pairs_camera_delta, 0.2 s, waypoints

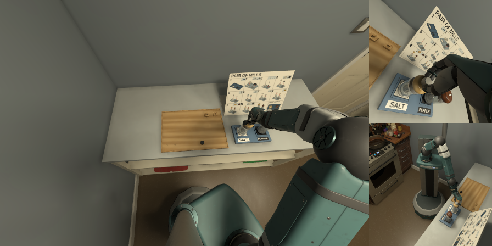R 386 -13 802, 10 48 87, 22 -86 45, 19, tips 15 29 124, 24 63 125, 7 64 125. Base. Head 62 62. Camera 885, 0 -47 -88

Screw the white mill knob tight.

position x=+2 y=+1 z=+0 rotation rx=+6.1 ry=-2.4 rz=+24.3 grip=-15 thumb thumb_x=+1 thumb_y=+5 thumb_z=-1 index index_x=+0 index_y=-1 index_z=+0 middle middle_x=+0 middle_y=-2 middle_z=-1 | base forward=+0 left=+0 turn_left=+0.0
